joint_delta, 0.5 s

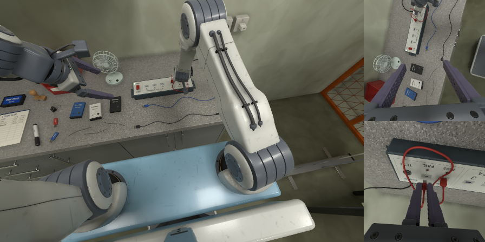R joints -10 61 100 27 -22 -19, 861 -121 79, 64 -5 -77, 0 100 -7, 10. L joints 13 -16 142 38 36 65, 586 164 382, 46 -27 -85, -87 -32 -37, 80. Torso joints 913. Camera 225 -12 726, 48 -9 -87, -19 -98 0

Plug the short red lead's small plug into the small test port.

R499516488495496506490
